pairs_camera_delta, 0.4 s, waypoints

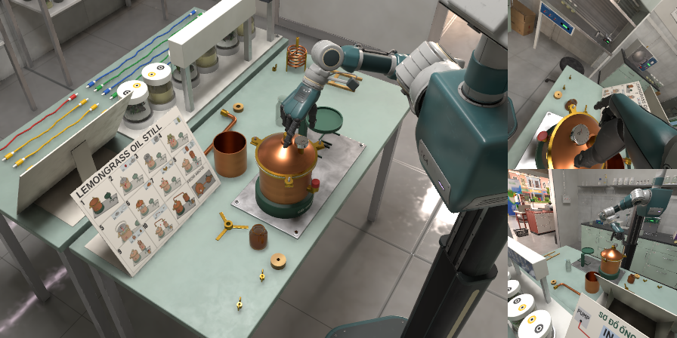R 124 -95 1392, 0 68 73, -70 52 -49, 64, tips 15 -6 124, 15 102 125, 6 44 74, -10 40 66, -21 39 59. Base. Camera 1250, -1 -69 -73

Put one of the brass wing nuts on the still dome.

position x=-69 y=+28 z=-54 rotation rx=-0.2 ry=+7.0 rz=+7.1 grip=-32 thumb thumb_x=+0 thumb_y=+23 thumb_z=+0 index index_x=+0 index_y=-21 index_z=+0 middle middle_x=+0 middle_y=+0 middle_z=+0 ring ring_x=+0 ring_y=+0 ring_z=+0 little little_x=+0 little_y=+0 little_z=+0 | base forward=+0 left=+0 turn_left=+0.0
